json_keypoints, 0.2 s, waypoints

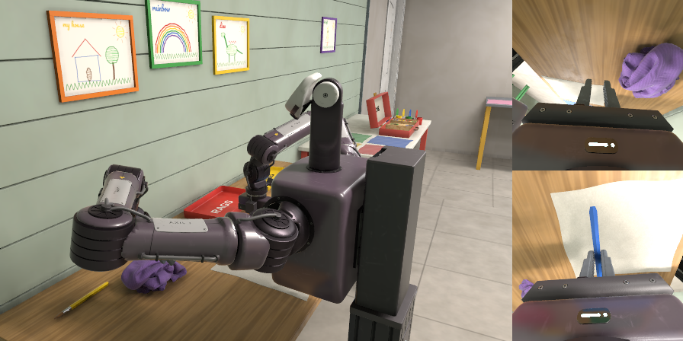R 355 -200 882, 0 0 -100, -100 -2 0, 12. L 430 137 919, -17 -46 -87, 98 -7 -16, 22. Base. Camera -282 856 1486, 49 -81 -31, -86 -52 0
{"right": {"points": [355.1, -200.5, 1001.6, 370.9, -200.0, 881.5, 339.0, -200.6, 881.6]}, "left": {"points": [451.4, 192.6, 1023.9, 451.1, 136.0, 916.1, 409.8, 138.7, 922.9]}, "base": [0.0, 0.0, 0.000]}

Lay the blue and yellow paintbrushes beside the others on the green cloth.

{"right": {"points": [355.0, -200.6, 1001.4, 369.2, -200.1, 881.4, 340.7, -200.6, 881.4]}, "left": {"points": [456.8, 185.0, 1038.4, 458.8, 140.3, 925.1, 417.4, 143.1, 931.0]}, "base": [-0.1, 0.0, 0.000]}
